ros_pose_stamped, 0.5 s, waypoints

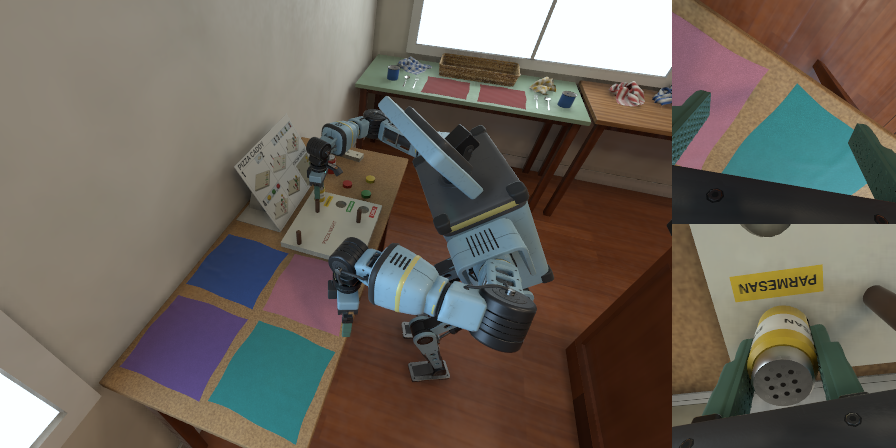R 550 -272 858, 0 0 -100, 26 97 0, 42. L 484 353 973, 0 0 -100, 0 100 0, 110. Base. Camera 546 836 1749, -5 -72 -69, -100 4 3
right_pose: {position: {x: 0.5496, y: -0.2717, z: 0.8580}, orientation: {x: -0.132, y: -0.991, z: 0.000, w: 0.001}}
right_gripper: {position: 0.0419}
left_pose: {position: {x: 0.4837, y: 0.3526, z: 0.9725}, orientation: {x: 0.000, y: 1.000, z: 0.000, w: 0.000}}
left_gripper: {position: 0.1100}
base: {forward: 0.0000, left: 0.0000, turn_left: 0.000}

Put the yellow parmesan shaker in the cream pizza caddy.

right_pose: {position: {x: 0.5488, y: -0.2713, z: 0.8549}, orientation: {x: -0.132, y: -0.991, z: 0.003, w: 0.003}}
right_gripper: {position: 0.0659}
left_pose: {position: {x: 0.4834, y: 0.3528, z: 0.9727}, orientation: {x: 0.000, y: 1.000, z: 0.000, w: 0.000}}
base: {forward: -0.0001, left: -0.0001, turn_left: 0.000}
